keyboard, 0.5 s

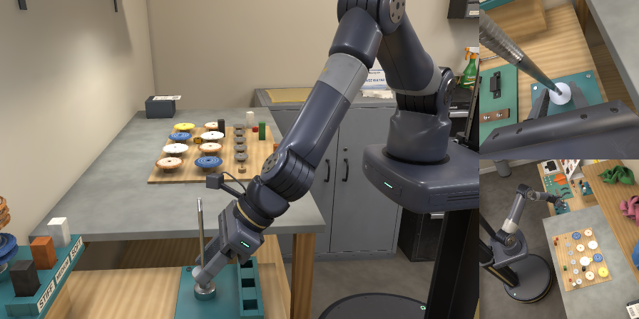R -71 414 556, -64 76 -5, -9 -1 100, 41. Base. Camera 1302, -1 36 93, 100 2 0

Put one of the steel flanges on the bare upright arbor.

> f14 z13
